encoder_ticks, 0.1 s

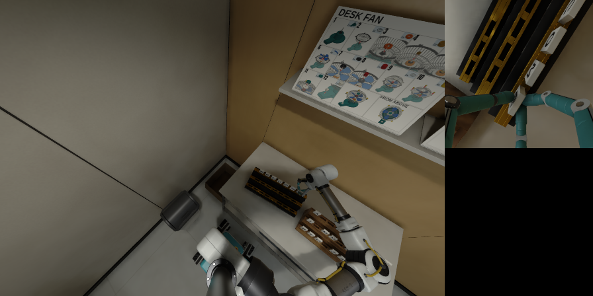R joints 76 34 -80 95 79 -93 51, 612 -134 139, -2 1 -100, 99 15 -2, 9, tips 0 -14 199, 6 7 198, -6 7 198. Torso joints 433. Base. Camera 36 40 1126, 41 38 -83, 67 -74 -1
2911,2435,1138,3127,2951,992,2626,9,0,-14,199,6,7,198,-6,7,198,433,0,0,2048

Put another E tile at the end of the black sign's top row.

2928,2440,1151,3138,2968,971,2631,25,0,-26,199,18,12,199,-18,12,199,433,0,0,2048
